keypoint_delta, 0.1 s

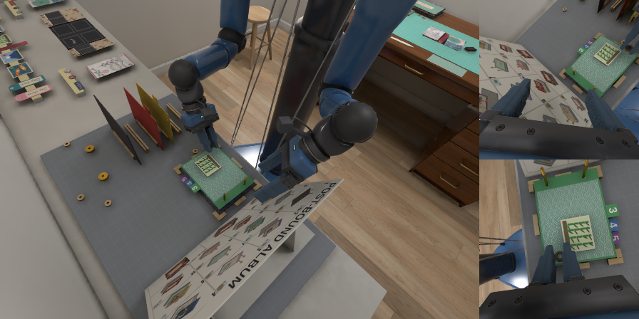R -41 592 455, 33 87 -36, -74 0 -68, 17. L 94 472 271, -63 76 -14, 19 32 93, 94. Base. Camera 670, 7 82 57, 100 -8 0

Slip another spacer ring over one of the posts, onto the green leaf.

R512492453495501494507501505 L500500500 B500500500
